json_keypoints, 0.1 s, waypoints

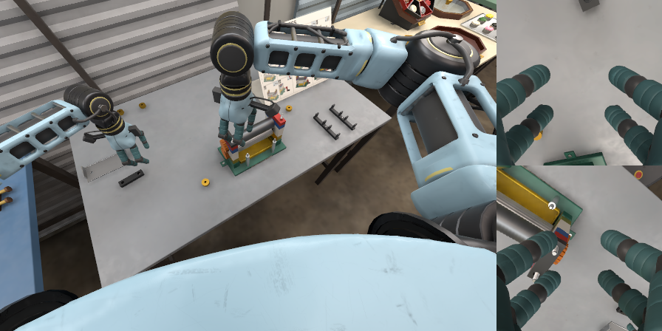R 420 -53 282, 1 -1 -100, -83 56 -1, 32, tips 18 -24 131, 19 24 131, -19 24 131, -19 -24 131. L 510 268 142, -1 -1 -100, 100 3 -1, 43, tips 18 30 131, 19 -30 131, -19 -30 131, -19 30 131. Base. Camera 117 -12 674, 46 -10 -88, -21 -98 0
{"right": {"points": [419.5, -52.7, 401.8, 441.7, -67.9, 282.0, 398.8, -38.7, 281.6], "thumb": [18.4, -24.0, 131.1], "index": [18.6, 24.0, 131.2], "middle": [-18.6, 23.7, 130.9], "ring": [-18.6, -23.8, 130.9]}, "left": {"points": [511.2, 270.0, 261.7, 541.1, 269.1, 141.2, 477.9, 267.3, 142.1], "thumb": [18.1, 29.7, 130.7], "index": [18.6, -29.7, 130.6], "middle": [-18.6, -29.8, 130.7], "ring": [-18.6, 29.9, 130.8]}, "base": [0.0, 0.0, 0.000]}

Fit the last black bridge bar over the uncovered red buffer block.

{"right": {"points": [386.0, 27.3, 280.8, 407.9, 14.7, 160.7, 363.7, 39.6, 160.8], "thumb": [18.4, -23.0, 131.1], "index": [18.6, 23.5, 131.2], "middle": [-18.6, 24.0, 130.9], "ring": [-18.6, -23.9, 130.8]}, "left": {"points": [504.4, 365.0, 195.6, 532.8, 377.7, 75.2, 473.4, 351.1, 76.0], "thumb": [18.1, 31.6, 130.7], "index": [18.6, -30.5, 130.6], "middle": [-18.6, -29.7, 130.7], "ring": [-18.6, 30.7, 130.8]}, "base": [0.2, -0.1, 0.000]}
